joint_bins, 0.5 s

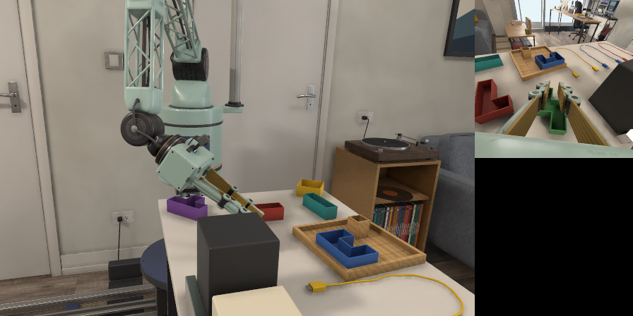R joints 18 58 111 -84 -54 13, 847 18 95, 43 71 -56, 85 -52 0, 24. Torso joints 163. Camera 1596 -238 455, -93 27 -26, 27 96 3

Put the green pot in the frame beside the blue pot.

125 136 123 131 128 124 35 128
